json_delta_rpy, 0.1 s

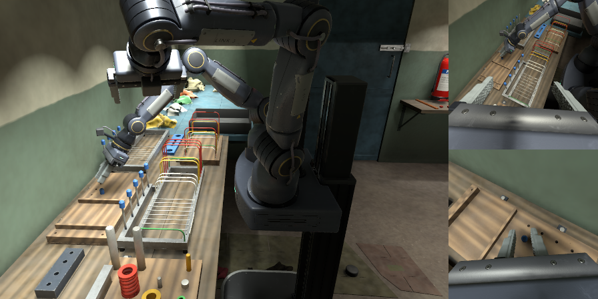R 653 53 942, 52 37 -77, 59 -81 0, 27. L 364 350 1308, 28 -71 -64, -93 -37 0, 110. Base. Camera 180 951 1445, 4 -92 -39, -100 -4 0

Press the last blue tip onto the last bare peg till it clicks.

{"right": {"position": {"x": -0.5, "y": 0.5, "z": -2.4}}}
